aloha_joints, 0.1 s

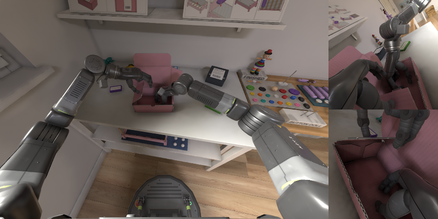R joints 72 22 -73 84 62 -55 28, 561 25 17, -12 19 -97, 82 57 1, 23, tips 17 30 123, 24 70 126, 7 67 123, -10 41 65, -21 39 58. L joints 61 34 -37 85 94 -70 -43, 563 106 131, 10 -35 -93, -26 89 -37, 58, tips 16 -11 124, 24 -84 125, 6 -84 126, -10 -40 66, -21 -39 60. Torso joints 216. Base. Head 0 46. Camera 129 0 515, 61 0 -79, 0 -100 0
[1.062, 0.595, -0.645, 1.491, 1.648, -1.218, -0.743, 0.60, 0.016, -0.011, 0.124, 0.024, -0.084, 0.125, 0.006, -0.084, 0.126, -0.010, -0.040, 0.066, -0.021, -0.039, 0.060, 1.258, 0.384, -1.269, 1.462, 1.079, -0.968, 0.490, 0.24, 0.017, 0.030, 0.123, 0.024, 0.070, 0.126, 0.007, 0.067, 0.123, -0.010, 0.041, 0.065, -0.021, 0.039, 0.058, 0.216, 0.000, 0.000, 0.000, -0.001, 0.798]

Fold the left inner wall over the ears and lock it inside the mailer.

[1.092, 0.665, -0.593, 1.446, 1.758, -1.358, -0.847, 0.60, 0.016, -0.012, 0.124, 0.024, -0.084, 0.125, 0.006, -0.084, 0.126, -0.010, -0.041, 0.066, -0.021, -0.039, 0.060, 1.241, 0.384, -1.281, 1.450, 1.076, -0.964, 0.484, 0.31, 0.015, 0.025, 0.124, 0.024, 0.069, 0.126, 0.007, 0.070, 0.125, -0.010, 0.041, 0.065, -0.021, 0.039, 0.058, 0.215, 0.000, 0.000, 0.000, 0.000, 0.798]
